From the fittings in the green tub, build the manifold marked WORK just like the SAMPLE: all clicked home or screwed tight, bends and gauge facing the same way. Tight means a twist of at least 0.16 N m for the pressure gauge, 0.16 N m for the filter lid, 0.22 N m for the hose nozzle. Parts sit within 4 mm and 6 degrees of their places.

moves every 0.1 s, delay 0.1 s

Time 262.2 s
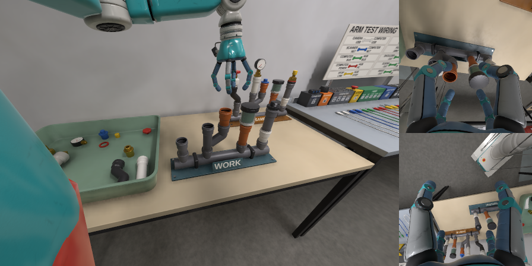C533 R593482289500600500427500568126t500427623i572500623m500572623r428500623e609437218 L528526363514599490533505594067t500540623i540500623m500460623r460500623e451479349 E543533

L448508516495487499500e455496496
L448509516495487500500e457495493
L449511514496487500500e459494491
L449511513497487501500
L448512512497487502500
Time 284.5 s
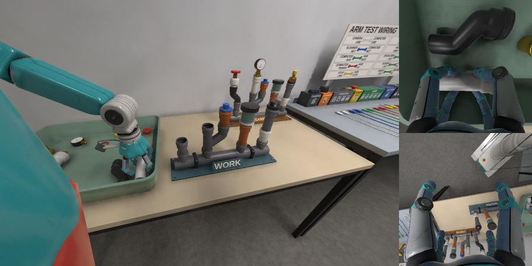C533 R594482289500600500427500568126t500427623i572500623m500572623r428500623e609437219 L454585335499600505413497548040t500528621i528500622m500475622r474500621e393495324 E543533

L498479503510507494500
R499498499 L498483505512508492500
L499483507514509492500
L500483508515509492500
L501482509515508492500
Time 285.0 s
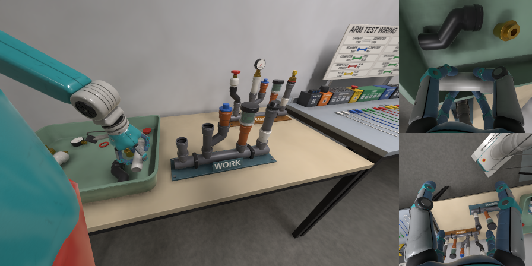C533 R593482289500600500427500568126t500427623i572500623m500572623r428500623e609437219 L454575338513596525420495560040t500527621i528500622m500475622r474500621e388483322 E543533

L502482510515508492500
L503481511515508492500
L505480511515507492500e492492491
L507480511516507492500e490497489
L508479511516506492500e490501488
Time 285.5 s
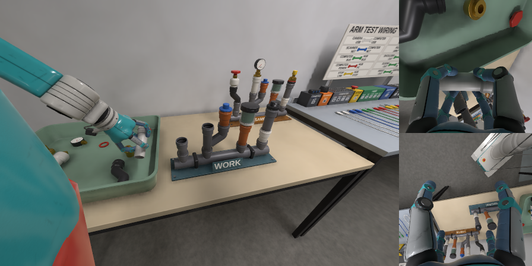C533 R593482289500600500427500568126t500427623i572500623m500572623r428500623e609437219 L456564345533580550428487569040t500527621i528500622m500475622r474500621e382475317 E543533

L511478510516505492500t500482492i468499482m501531482r527499486e492506489
L513478509517505493500i468499482m501531482r527499486
L516478509518504493500i468499482m501531482r527499486
L519477508518503494500i468498483m501531482r527498486
L522476506518503494500i468498483m501531482r527498486
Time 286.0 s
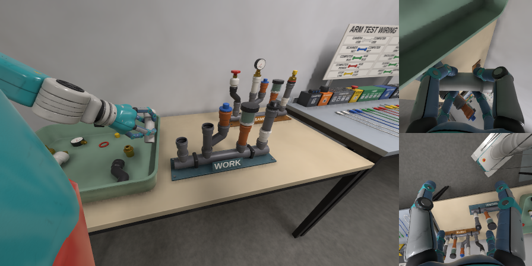C533 R593482289500600500427500568126t500427623i572500623m500572623r428500623e609437219 L463553350546559566432476569040t500528621i528500622m500475622r474500621e379479312 E543533

L525476505518503495500i468498483m501531482r527498486
L529477503518502496500i468498482m501531482r527498486
L533476501519501497500i468498482m501531482r527498486
L536476498519500499500i468498482m501531482r527498486
L540477496519499500500i468498482m501531482r527498486
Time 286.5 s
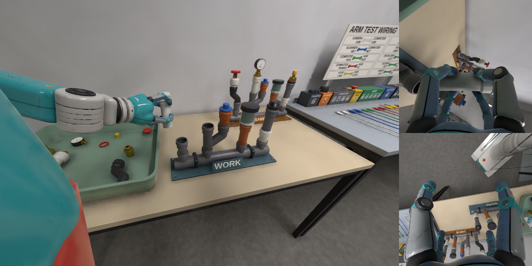C533 R593482289500600500427500568126t500427623i572500623m500572623r428500623e609437219 L481539353551528581432456558040t500528621i528500622m500475622r474500621e384503309 E543533

L543479494519498502500i468498482m501531482r527498486
L545481491518498503500i468498482m501531482r527498486
L545484489517498505500i468498482m502531482r527498486e547541505
L541489488515498506500i468498482m502531482r527498486e547533504
L533495489512498506500i468498482m502531482r527497486
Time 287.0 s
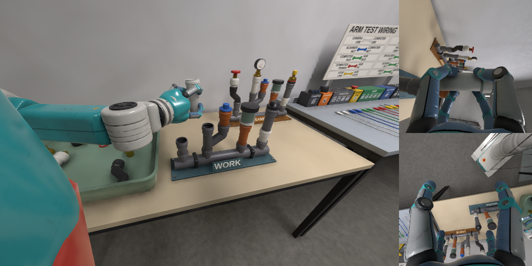C533 R593482289500600500427500568126t500427623i572500623m500572623r428500623e609437218 L504530348547504588434435538040t500528621i528500622m500474622r474500621e407527310 E543533

L523501491507499504500i468497482m502531482r527497486
L513503494503500502500i468497482m502531482r527497486
L505502497501500501500i468497482m502531482r527497486
Li468497482m502531482r527497486
Li468497482m502531482r527497486
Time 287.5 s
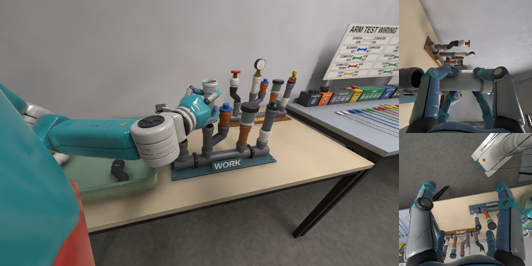C533 R593482289500600500427500568126t500427623i572500623m500572623r428500623e609437218 L511532346545500589437430532040t500528621i528500622m500474622r474500621e415533309 E543533

Li468497482m502531482r527497486
Li468497482m502531482r527497486
Li468497482m502531482r527497486
L500499500i468497482m502531482r527497486
L500502501i468497482m502531482r527497486
L500503502i468497482m502531482r527497486
L500503502499500501500i468497482m502531482r527497486
L501503502i468497482m502531482r527497486
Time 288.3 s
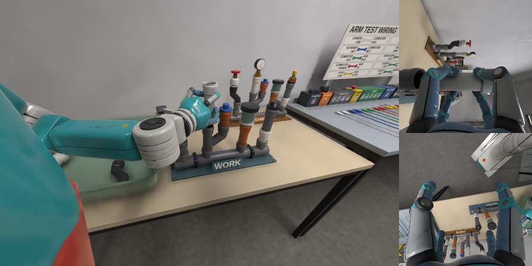C533 R593482289500600500427500568126t500427623i572500623m500572623r428500623e609437218 L512533346546500589437430533040t500528621i528500622m500474622r474500621e415533309 E543533

L501503503i468497482m502531482r527497486
L501503502499500500500i468497482m502531482r527497487
L500503501i468497482m502531482r527496487
L499504500i468497482m502531482r527496487
L499504499i468497482m502531482r527496486
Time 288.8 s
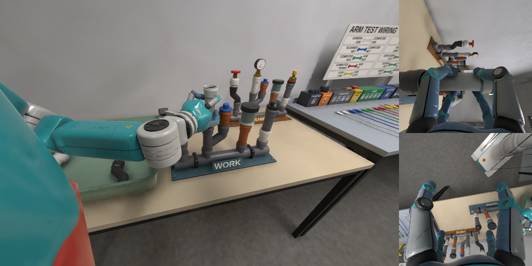C533 R593482289500600500427500568126t500427623i572500623m500572623r428500623e609437219 L512536348546502589437430534040t500528621i528500622m500474622r474500621e416533309 E543533

L500504499i468496482m502531482r527496486
L500504499i468496482m502531482r527496486
L499504499i468496482m502531482r527496486
L499503499i468496482m502531482r526496486
L500503500i468496482m502531482r526496486
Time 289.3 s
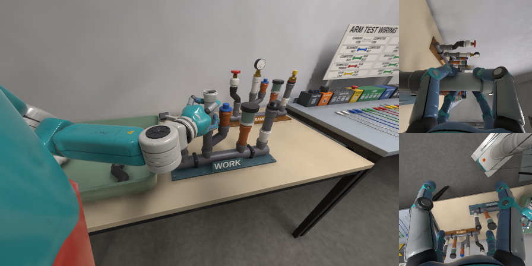C533 R593482289500600500427500568126t500427623i572500623m500572623r428500623e609437219 L512539347546502589437430534040t500528621i528500622m500474622r474500621e416533308 E543533

L500504500i468496482m502531482r526496486
L500504499i468496483m503531483r526496487
L500505500i468496483m503531483r526496487
L501504500i468496483m503531483r526496487
L501504500t500483493i468496483m503531483r526496487
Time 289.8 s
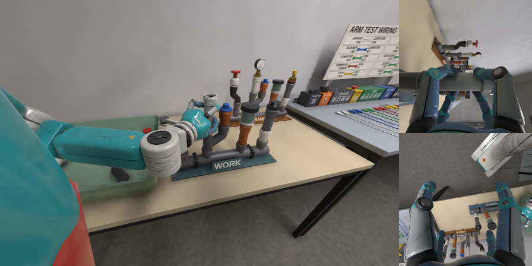C533 R593482289500600500427500568126t500427623i572500623m500572623r428500623e609437219 L512542347545502589438430534040t500528621i528500622m500475622r474500621e416534307 E543533

L500503500i468496483m503531483r526496487
L500504500i468496483m503531483r526496487
L501504500i468496483m503531483r526496487
L501504500i468496483m503531483r526496487
L501503500i468496483m503531483r526496487
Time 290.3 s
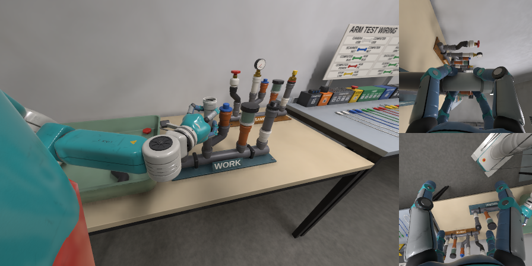C533 R593482289500600500427500568126t500427623i572500623m500572623r428500623e609437219 L512545347545502589437430534040t500528621i528500622m500475622r474500621e416535307 E543533

L501503500i468496483m503531483r526496487
L501503500i468496482m503531482r526496487
L501504500i468496482m503531482r526496487
L501505500i468496482m503531482r526496487
L501506500i468496482m503531482r526496487
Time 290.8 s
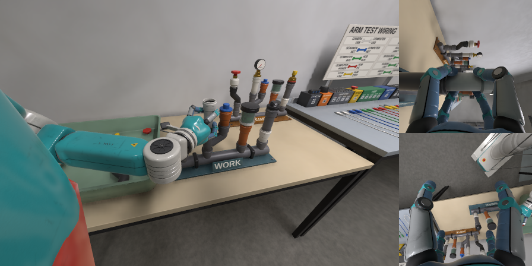C533 R593482289500600500427500568126t500427623i572500623m500572623r428500623e609437219 L512546348545501589437430533040t500528621i528500622m500475622r474500621e416535306 E543533

L501508500i468496482m503531482r526496487
L501509500i468496482m503531482r526496487
L501510500t500481491i468500483r527500486
L501500501499500500500
hold
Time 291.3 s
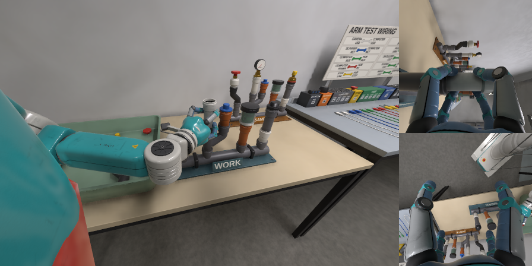C533 R593482289500600500427500568126t500427623i572500623m500572623r428500623e609437219 L512546348545500589436430532040t500528621i528500622m500475622r474500621e416535306 E543533

hold
R500499500
hold
hold
L502499500499500501500
hold
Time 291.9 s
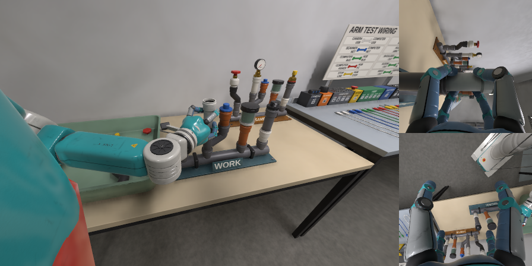C533 R593482289500600500427500568126t500427623i572500623m500572623r428500623e609437219 L512546347545501589437430533039t500528621i528500622m500475622r474500621e416535306 E543533

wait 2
Lt500486494i475500488m500524488r521500490
Lt500495498i491500497m500509497r508500497
Lt500501500i501500500m500499500r499500500
L501499500t500502500i502500500m500498500r498500500
L501499499t500503500i502500500m500498500r498500500
L500498497t500502500m500498500
L495498487i501500500r499500500
L488498477499500500500r499500500
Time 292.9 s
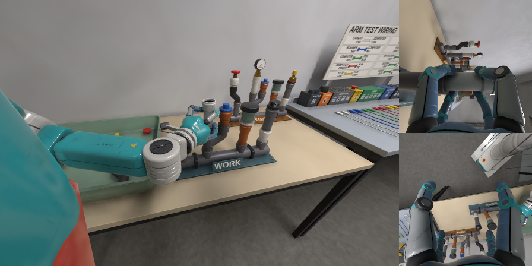C533 R593483289500600500427500568126t500427623i572500623m500572623r428500623e609437218 L511546347545502589437430533046t500531621i531500622m500471622r471500621e416535305 E543533

L481497474495496498500
L476497480492492496500t500501501i502500501m500496501r497500501
L470499490490489494500t500502502m500495501r496500502
L465500499488487494500i503500501
L461501505488487494500t500502501i502500500m500497500r497500501e480493489
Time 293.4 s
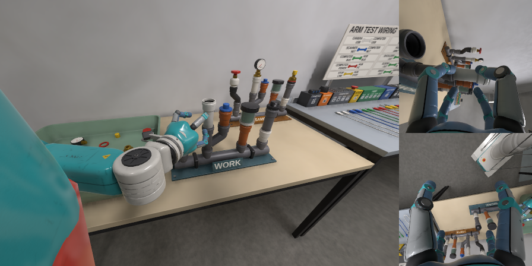C533 R593483289500600500427500568126t500427623i572500623m500572623r428500623e609437219 L501546337536510593430437534051t500533622i533500623m500468623r468500622e409537296 E543533

L459502509488487494500e477489492
L458503512488487493500m500499500e476486493
L458503513488487493500e476485493
L457504514488488493500e476483494
L458504514488488494500e476482495
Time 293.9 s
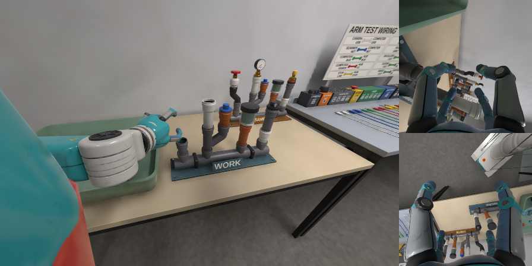C533 R593483289500600500427500568126t500427623i572500623m500572623r428500623e609437219 L476549343514530594415455527056t500534623i535500623m500465623r466500623e394529290 E543533

L458504515489487494500e478482496
L459505516489487493500
L460506516488487493500
L461506515488487493500
L461506515488487493500
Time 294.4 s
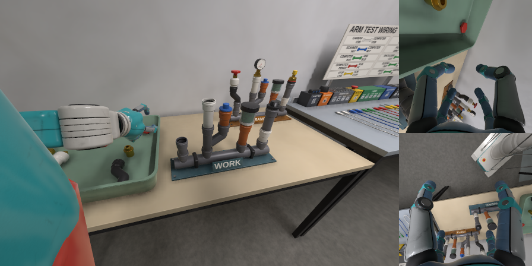C533 R593482289500600500427500568126t500427623i572500623m500572623r428500623e609437219 L455552351500547588406470516056t500535623i535500623m500465623r465500623e385520289 E543533

L462506515488488493500
L463506515488488493500
L464507515488488493500
L465507515488487493500
L466507514488487493500
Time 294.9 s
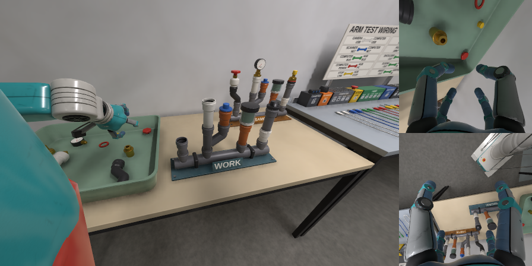C533 R593482289500600500427500568126t500427623i572500623m500572623r428500623e609437219 L435557359489567574401485498056t500535623i535500623m500465623r465500623e377509287 E543533

L467507513488488493500
L468508513488488493500
L469508513489488493500
L470508512489488493500
L471508512488488493500
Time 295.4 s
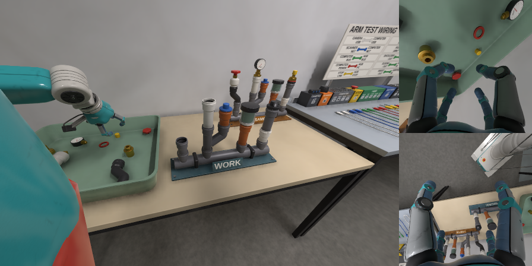C533 R593482289500600500427500568126t500427623i572500623m500572623r428500623e609437219 L417562366484583554403496477056t500535623i535500623m500465623r465500623e374503288 E543533

L473508512488488493500
L475509510488488493500
L476509509488488493500
L477508509488488493500
L479508509488488492500
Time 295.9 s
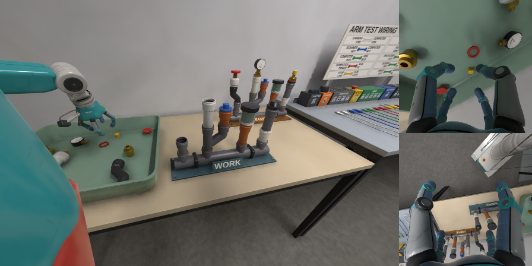C533 R593482289500600500427500568126t500427623i572500623m500572623r428500623e609437219 L403568371487594531410501456056t500535623i535500623m500465623r465500623e375501293 E543533

L482509507488488492500
L485508506488488493500
L488508504489489493500
L492507503490490494500
L496504501493493496500
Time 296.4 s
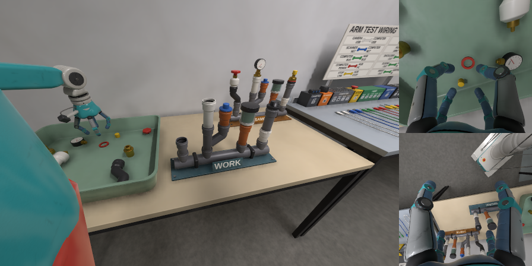C533 R593482289500600500427500568126t500427623i572500623m500572623r428500623e609437219 L394574374497600507422502437056t500535623i535500623m500465623r465500623e380503302 E543533

hold
L499499500
hold
hold
hold
L497509502t500497499i497500499m500503499r503500499
